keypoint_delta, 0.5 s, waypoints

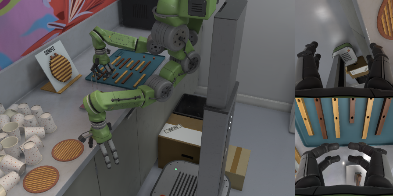R -277 891 1547, 0 100 0, 92 0 -40, 18, tips 18 -17 130, 18 17 131, -18 17 130, -18 -17 131. L -206 897 930, 0 100 0, -60 0 80, 126, tips 18 74 147, 18 -74 147, -18 -74 147, -18 74 147. Base. Camera 940, -2 56 83, 100 3 0

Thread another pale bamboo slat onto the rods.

R474515660504500500496500504t500500500i500499500m500501500r500500500 L500500500500500500500500500 B500500500
